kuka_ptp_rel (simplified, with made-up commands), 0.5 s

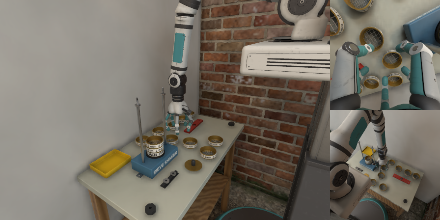R joints -4 63 109 1 9 -5, 490 35 99, 0 0 -100, 99 16 0, 89, tips 0 -53 146, 50 -16 146, 31 43 146, -31 42 146, -50 -17 146. Torso joints 890. Base. Camera 20 763 543, 56 -74 -37, -81 -59 -4

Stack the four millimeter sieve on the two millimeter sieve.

PTP_REL {A1 2.97, A2 9.89, A3 -23.98, A4 0.30, A5 13.87, A6 3.14}
GRIP(89.7)
